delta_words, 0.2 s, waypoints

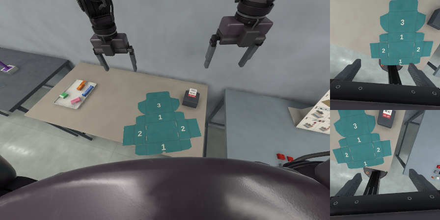R 201 233 327, 0 100 0, 100 0 5, 110. L -187 303 395, 1 100 -2, 100 -1 0, 110. Base. Camera 789, 0 85 52, 100 0 0

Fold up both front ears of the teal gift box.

R right 0 tipaway 0 L right 11 down 26 near 3 tipnear 1 cw 3 tipright 1
